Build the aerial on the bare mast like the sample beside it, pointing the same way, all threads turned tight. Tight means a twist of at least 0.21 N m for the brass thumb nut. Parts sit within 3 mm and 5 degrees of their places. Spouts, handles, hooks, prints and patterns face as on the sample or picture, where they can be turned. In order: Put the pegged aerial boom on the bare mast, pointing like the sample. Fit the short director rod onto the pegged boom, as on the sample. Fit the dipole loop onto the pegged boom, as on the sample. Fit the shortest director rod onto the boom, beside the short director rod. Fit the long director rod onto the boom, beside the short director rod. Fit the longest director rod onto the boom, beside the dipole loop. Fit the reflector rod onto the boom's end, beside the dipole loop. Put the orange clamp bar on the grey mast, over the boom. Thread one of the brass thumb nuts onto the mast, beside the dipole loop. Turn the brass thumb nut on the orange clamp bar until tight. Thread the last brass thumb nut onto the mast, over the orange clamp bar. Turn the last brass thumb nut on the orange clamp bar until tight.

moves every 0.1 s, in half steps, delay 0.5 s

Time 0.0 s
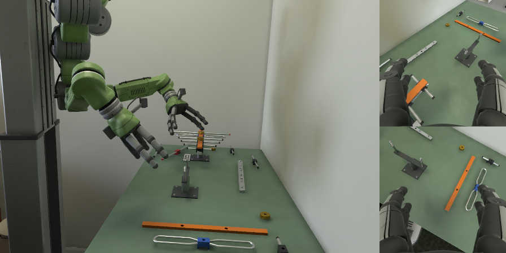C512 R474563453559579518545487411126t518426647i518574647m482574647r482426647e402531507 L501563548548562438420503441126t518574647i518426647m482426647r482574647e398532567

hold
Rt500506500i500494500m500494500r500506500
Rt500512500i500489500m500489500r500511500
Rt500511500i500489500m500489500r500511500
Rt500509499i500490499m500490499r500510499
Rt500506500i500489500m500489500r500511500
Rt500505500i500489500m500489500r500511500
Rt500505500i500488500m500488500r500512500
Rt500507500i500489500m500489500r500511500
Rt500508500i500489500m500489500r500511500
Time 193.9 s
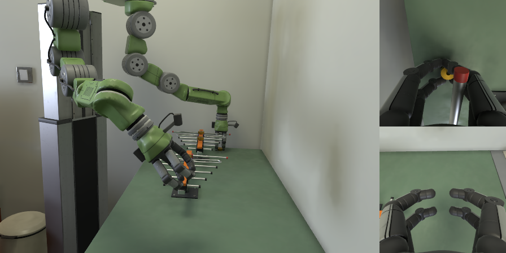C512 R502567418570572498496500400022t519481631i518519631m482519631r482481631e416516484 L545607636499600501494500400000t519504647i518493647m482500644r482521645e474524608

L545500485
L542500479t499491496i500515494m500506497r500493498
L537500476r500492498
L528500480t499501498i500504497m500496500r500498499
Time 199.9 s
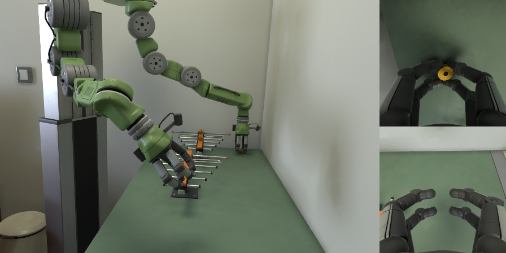C512 R502567418570572497496500400022t519481631i518519631m482519631r482481631e416516484 L569608626500600500494500400007t519515643i518492641m482494640r482506640e500515610

hold
L498502500t499492497i500511495m500509496r500490496
Lt499491496i500513493m500511494r500488494
Lt499489495i500515492m500513493r500486493
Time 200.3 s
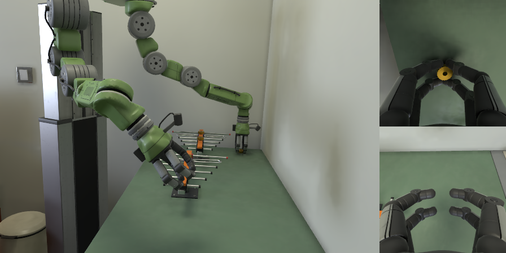C512 R502567418570572497496500400022t519481631i518519631m482519631r482481631e416516484 L569608626500600500494500400003t519512644i518493643m482495642r482507642e499516610

hold
L498504502t499487495i500517492m500516492r500484492
Lr500484493
hold
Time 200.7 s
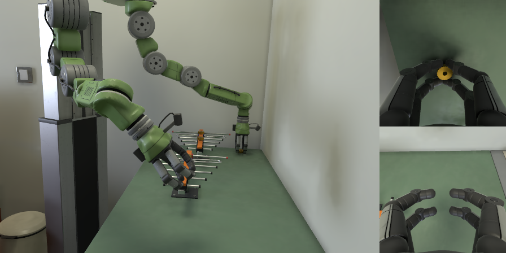C512 R502567418570572498496500400022t519481631i518519631m482519631r482481631e416516484 L569608626500600500494500400003t519512644i518493643m482495642r482507642e500515610

hold
hold
L498500502
L498494502
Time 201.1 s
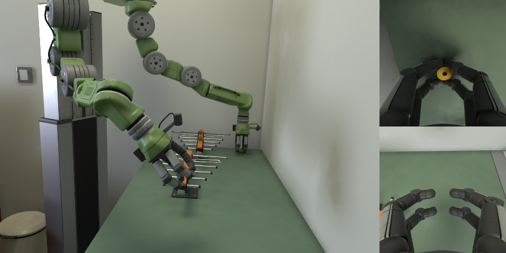C512 R502567418570572498496500400022t519481631i518519631m482519631r482481631e416516484 L569608626500600500494500400001t519510644i518494642m482495642r482506642e500515610

L498488502
L498480500
L498476500
L496476499
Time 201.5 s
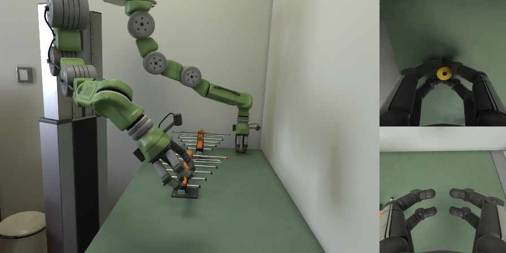C512 R502567418570572498496500400022t519481631i518519631m482519631r482481631e416516484 L569608626500600500494500400000t519510644i518494643m482496643r482507643e500515610

L496478499
L498482500
L498490500
hold
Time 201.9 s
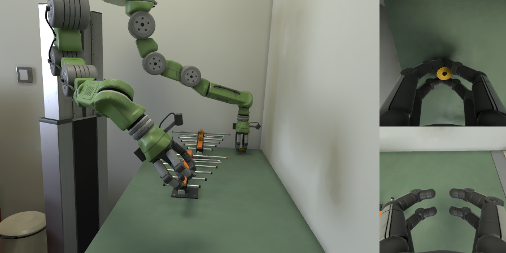C512 R502567419570572497496500400022t519481631i518519631m482519631r482481631e416516485 L569605626500600500494500400000t519509644i518494643m482496643r482507643e498515609

hold
L498486500
L495474495
L486458477e474502485
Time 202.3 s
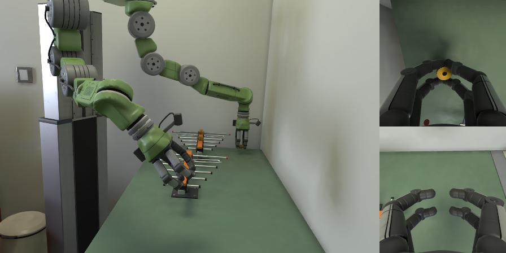C512 R502567418570572497496500400022t519481631i518519631m482519631r482481631e416516484 L569601626500600500494500400000t519509644i518494643m482496643r482507643e498514609

L473448457500502500500
L462448435500506500500
L453458419500508500500
L448466410500510502500
L447472408500514502500
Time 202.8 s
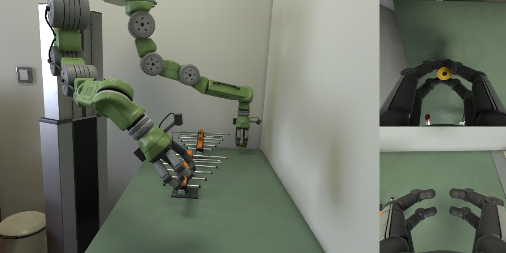C512 R502567419570572497496500400022t519481631i518519631m482519631r482481631e416516484 L569599626500600500494500400000t519509644i518494643m482496643r482507643e497513609

L447478408498516502500
L447482408498516502500
L449484408500516502500
L447486406500516502500
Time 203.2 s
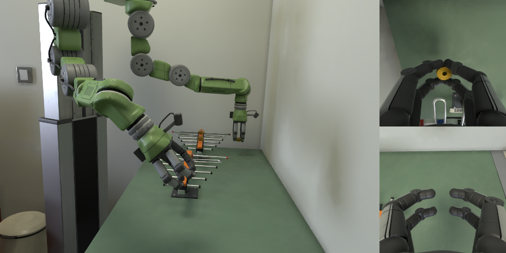C512 R502567418570572497496500400022t519481631i518519631m482519631r482481631e416516484 L562589613501600501491501400000t520509644i518494643m482496643r482507643e485514602

Re500498498 L447486404498516502500e463512482
L445486406498516502500e466516484
L445488406498516502500
L447488406498516502500
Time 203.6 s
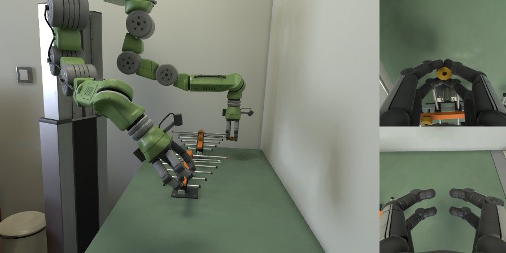C512 R502567418570572498496500400022t519481631i518519631m482519631r482481631e416516484 L549583591500600501478501402000t520509644i518494643m482496643r482507643e471513594

L447490406498518502500
L447488408500518502500
L447488408500516500500
L447490408498516500500
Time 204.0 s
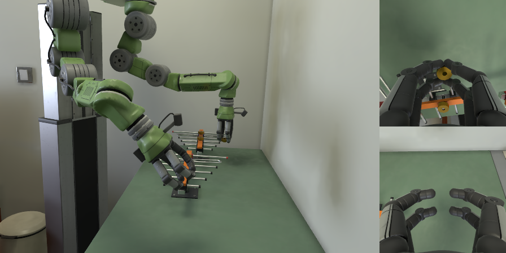C512 R502567418570572498496500400022t519481631i518519631m482519631r482481631e416516484 L540580573500600501468501405000t520509644i518494643m482496643r482507643e465515592

L447490406498516502500
L447490406498516502500
L447490408498516502500
L449490408498516502500
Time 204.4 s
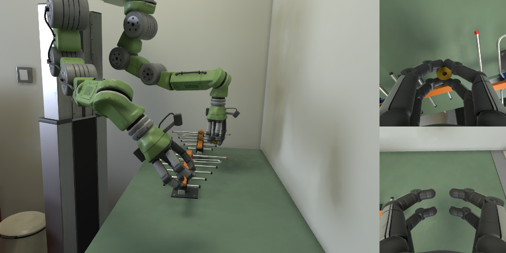C512 R502567418570572497496500400022t519481631i518519631m482519631r482481631e416516484 L528578552500600501456501410000t520509644i518494643m482496643r482507643e460513588

L449490408498516500500
L447492408498514500500
L447492408498512502500
L448492410498510502500
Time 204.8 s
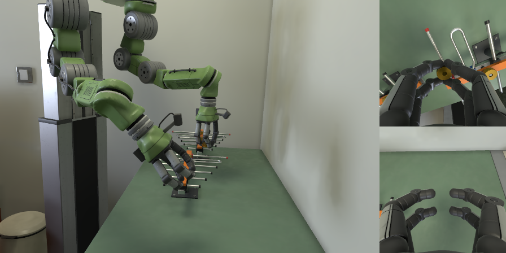C512 R502567418570572497496500400022t519481631i518519631m482519631r482481631e416516484 L517576532500600501446501416000t520509644i518494643m482496643r482507643e460511583

L453492419498506500500
L461494431498504500500
L471498453
L482498473
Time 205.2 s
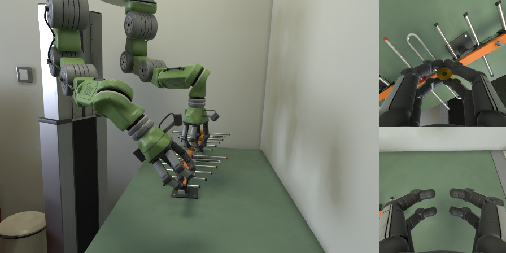C512 R502567418570572497496500400022t519481631i518519631m482519631r482481631e416516484 L505574509501600501436501423000t520509644i518494643m482496643r482507643e461509571

L491498490
Le501526494
Le501528496
Le503524496
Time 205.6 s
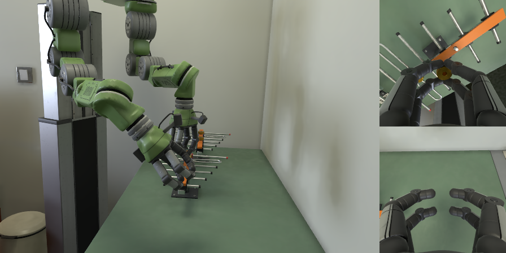C512 R502567418570572497496500400022t519481631i518519631m482519631r482481631e416516484 L496573493501600501432501426000t520509644i518494643m482496643r482507643e462507562

L500498502
hold
hold
L499498504
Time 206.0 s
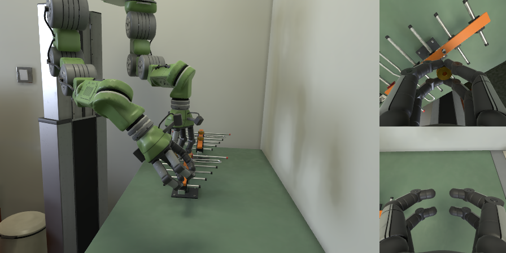C512 R502567418570572498496500400022t519481631i518519631m482519631r482481631e416516484 L494573489500600500432500426000t520509644i518494643m482496643r482507643e462507560

hold
hold
L499500504
Le503520496
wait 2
L504498499500500500500
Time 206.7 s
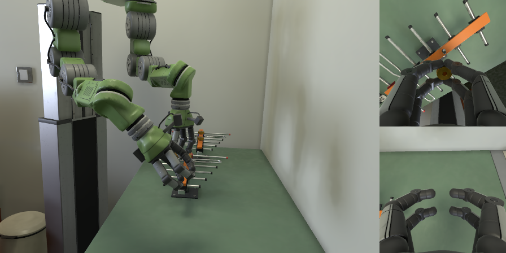C512 R502567418570572498496500400022t519481631i518519631m482519631r482481631e416516484 L494573489500600500432500426000t520509644i518494643m482496643r482507643e462507560

L509498493
L517498485
L524502480
L521506481
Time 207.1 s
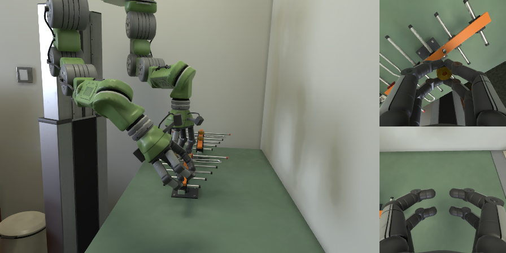C512 R502567418570572498496500400022t519481631i518519631m482519631r482481631e416516484 L494573489500600500432500426000t520509644i518494643m482496643r482507643e462508560

L514510488500500500500
L507512495
L502512500
L499514504
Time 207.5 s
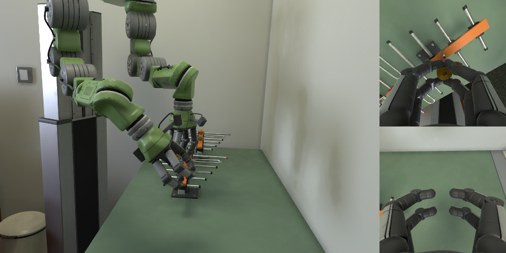C512 R502567418570572498496500400022t519481631i518519631m482519631r482481631e416516484 L497573486500600500432500426000t520509644i518494643m482496643r482507643e463508557

L498514502
L498514502
L500512502
L499512504t499488494i500518491m500517491r500482491
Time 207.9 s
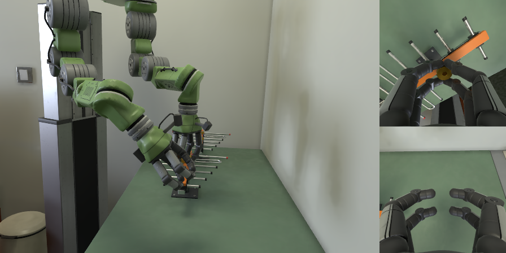C512 R502567418570572498496500400022t519481631i518519631m482519631r482481631e416516485 L500576484500600501432500426000t520509644i518494643m482496643r482507643e466507553

L499514504
hold
hold
L500498500
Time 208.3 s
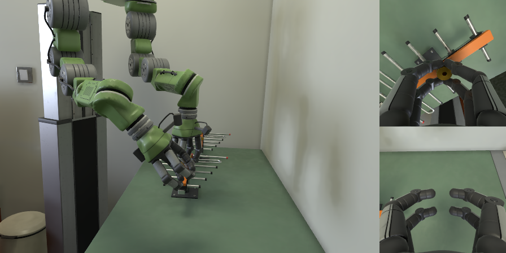C512 R502567418570572498496500400022t519481631i518519631m482519631r482481631e416516484 L500579484500600500432500427000t520509644i518494643m482496643r482507643e466508553

hold
L500498500500502500500t498490495i500517492m500513493r500486493
L500498500500522500500t498491496i500515493m500511494r500488494
L500498500500544500500t498492497i500513494m500510496r500490495
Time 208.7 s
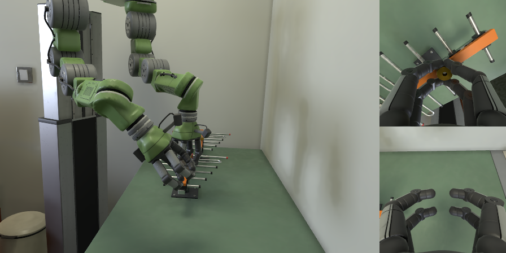C512 R502567418570572498496500400022t519481631i518519631m482519631r482481631e416516484 L500581484500600501432500427000t520508644i518494643m482498642r482504642e466509553

L498498498500560500500t498493497i500512494m500509496r500491495
L498500498500572500500t498493497i500512495m500508496r500491496
L496500497500582500500t498494497i500511495m500507496r500492496
L496500497500592502500
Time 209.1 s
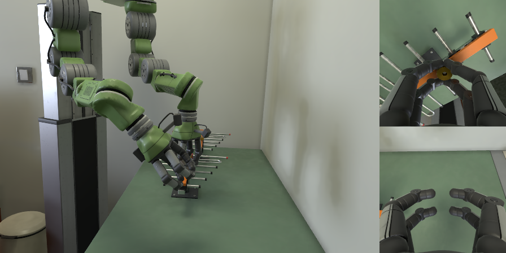C512 R502567418570572498496500400022t519481631i518519631m482519631r482481631e416516484 L500581484500600500430500428000t520508644i518494643m482498642r482504643e466509553

L494500499500602502500t498494498i500511495m500507497r500493497
L494500499500610500500
L494500501500614500500m500507497
L493500503500612500500
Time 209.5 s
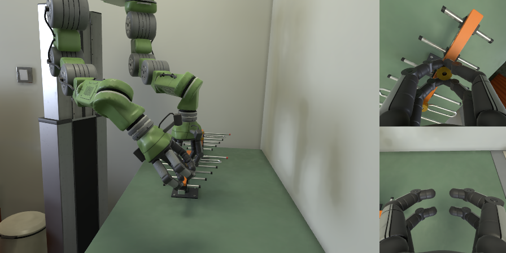C512 R502567418570572498496500400022t519481631i518519631m482519631r482481631e416516484 L500581484501600500405501468000t520508644i518493644m482498643r482504643e466511553

L493500503502612500500
L493500503502614500500
L493500505500614500500
L495500505500614500500
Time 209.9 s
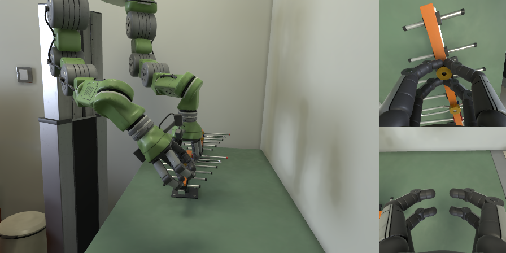C512 R502567418570572498496500400022t519481631i518519631m482519631r482481631e416516484 L500581483500600500414500551000t520508644i518493644m482497643r482503643e466513553

L495500505502614500500
L497500506502614500500
L497500508500612500500
L499500508500612500500
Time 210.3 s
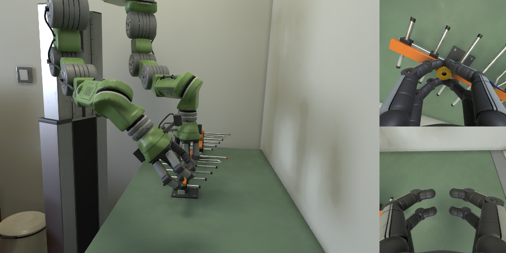C512 R502567418570572498496500400022t519481631i518519631m482519631r482481631e416516484 L500581483500600500470500595000t520508644i518493644m482497643r482503643e466515553

L499498506500614500500
L501498506500614500500
L501498506500612500500
L501496506500612500500t499495498i500511496m500506497r500495497
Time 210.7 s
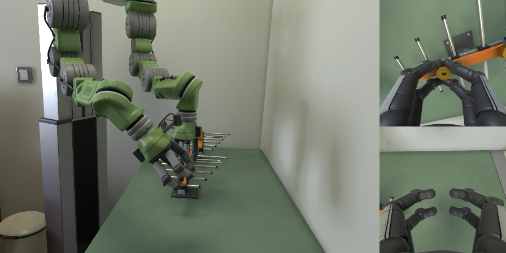C512 R502567418570572498496500400022t519481631i518519631m482519631r482481631e416516485 L499581483500600500551500586000t520508644i518493644m482497643r482503643e466517553

L503496505500614498500t499499499i500506498m500501499r500499499
L503494505500614500500t499506501i500496501m500491502r500509502
L502494502500612500500t499510502i500490502m500485503r500515504
L504494503498604500500t499510502i500489501m500485503r500515503
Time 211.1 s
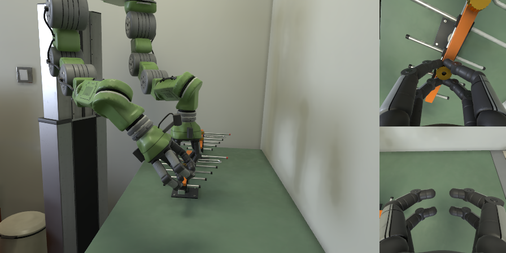C512 R502567418570571498496500400022t519481631i518519631m482519631r482481631e416516485 L499581483499600500598501520000t520508644i518493644m482497643r482503643e466520553

L502496502498566500500t498508501i500491501m500488502r500513502
L500498502500524500500t499503501i500496501m500496501r500505501
L498498502500504500500t499500500i500499500r500501500
L497498504t500499500i500501500r500499500
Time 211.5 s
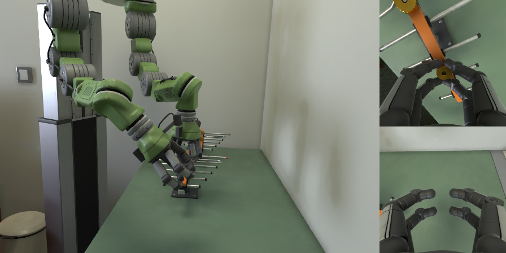C512 R502567418570572498496500400022t519481631i518519631m482519631r482481631e416516485 L499581483500600501581501441006t520511645i518489645m482493644r482507644e466522553

L497498504500492500500
L499498504500454500500r500499500
L500498502500412500500
L499498504500392500500
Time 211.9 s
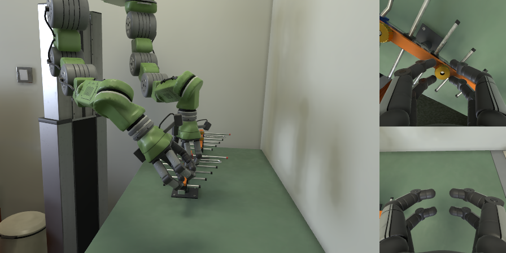C512 R502567418570572498496500400022t519481631i518519631m482519631r482481631e416516484 L499580483500600501551501414025t518520647i518480647m482480647r482521647e466523553

L499498504500390498500
L499500504500388498500
L498498502500388500500
L498498502498390500500
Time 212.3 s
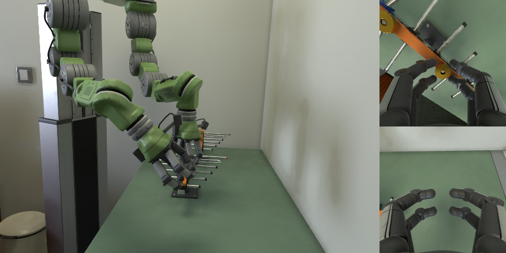C512 R502567418570572498496500400022t519481631i518519631m482519631r482481631e416516484 L499580483500600501570501428023t518520647i518481647m482481647r482520647e466522553

L499498504498390498500
L499500504500388500500
L500498502500388500500
L500498502500390500500
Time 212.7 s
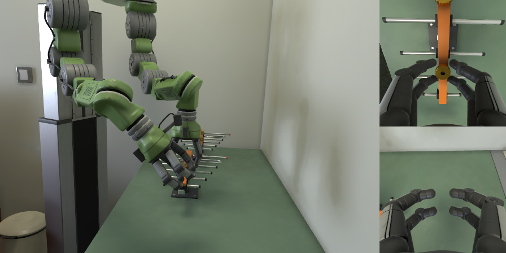C512 R502567418570572498496500400022t519481631i518519631m482519631r482481631e416516484 L499580483500600501600500503023t518519647i518481647m482481647r482519647e466520553

L497498504500390500500e500492498
L499498504500388500500
L500498502500390500500
L499500504500390500500
